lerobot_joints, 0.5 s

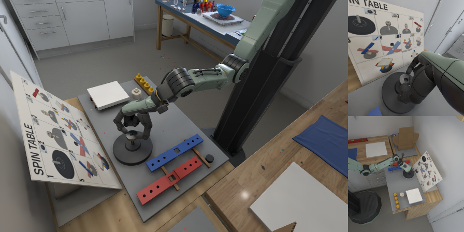R joints -5 26 81 -25 -73 70, 777 1 100, 30 19 -94, 54 -84 0, 22, tips 22 27 130, 23 81 131, 8 54 76, -13 52 68. Torso joints 779. Base. Camera 933 363 606, -49 -50 -71, -79 61 11
{"j1.pos": -5.4, "j2.pos": 26.0, "j3.pos": 80.9, "j4.pos": -25.4, "j5.pos": -73.4, "j6.pos": 69.8, "grip.pos": 19, "thumb_x.pos": 22.2, "thumb_y.pos": 27.2, "thumb_z.pos": 129.9, "index_x.pos": 23.5, "index_y.pos": 81.5, "index_z.pos": 131.3, "middle_x.pos": 7.9, "middle_y.pos": 54.5, "middle_z.pos": 75.9, "ring_x.pos": -13.4, "ring_y.pos": 52.0, "ring_z.pos": 67.8, "t1.pos": 779.0, "forward.pos": 0.0, "left.pos": 0.0, "turn_left.pos": 0.0}

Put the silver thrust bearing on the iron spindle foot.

{"j1.pos": -5.5, "j2.pos": 26.1, "j3.pos": 80.0, "j4.pos": -25.5, "j5.pos": -72.7, "j6.pos": 70.2, "grip.pos": 6, "thumb_x.pos": 22.6, "thumb_y.pos": 33.4, "thumb_z.pos": 126.9, "index_x.pos": 25.1, "index_y.pos": 70.5, "index_z.pos": 126.3, "middle_x.pos": 7.9, "middle_y.pos": 54.1, "middle_z.pos": 76.1, "ring_x.pos": -13.4, "ring_y.pos": 52.1, "ring_z.pos": 67.8, "t1.pos": 779.1, "forward.pos": 0.0, "left.pos": 0.0, "turn_left.pos": 0.0}
